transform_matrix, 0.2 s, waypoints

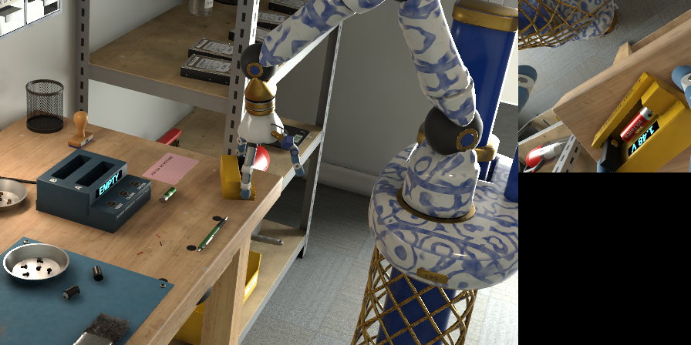R 133 -352 38, -12 9 -99, 44 -89 -14, 140, tips 0 -78 147, 68 39 147, -67 39 147. Camera 1647 113 870, -85 -26 -46, -35 93 11
matrix: 0.891 0.437 -0.121 0.133 0.449 -0.889 0.094 -0.352 -0.066 -0.138 -0.988 0.038; gripper: 0.140; thumb: 0.000 -0.078 0.147; index: 0.068 0.039 0.147; middle: -0.067 0.039 0.147

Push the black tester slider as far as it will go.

matrix: 0.891 0.437 -0.121 0.128 0.449 -0.888 0.096 -0.351 -0.066 -0.140 -0.988 0.038; gripper: 0.142; thumb: 0.000 -0.080 0.147; index: 0.069 0.040 0.147; middle: -0.071 0.042 0.145
